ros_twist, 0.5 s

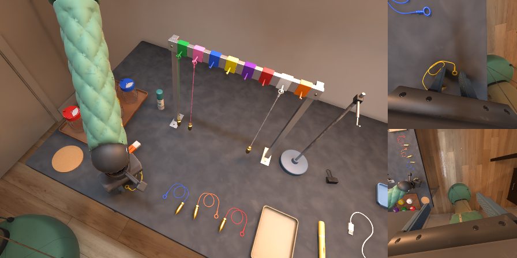R 543 42 568, 0 0 -100, 0 -100 0, 110. L 566 399 13, 0 0 -100, -54 -84 0, 32. Camera 801 221 714, -11 53 -84, 96 29 5

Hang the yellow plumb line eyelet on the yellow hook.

right_twist: {linear: {x: 0.000, y: -0.001, z: 0.000}, angular: {x: 0.00, y: 0.00, z: 0.00}}
right_gripper: {position: 0.110}
left_twist: {linear: {x: -0.001, y: -0.001, z: 0.042}, angular: {x: 0.00, y: 0.00, z: 0.00}}
left_gripper: {position: 0.032}
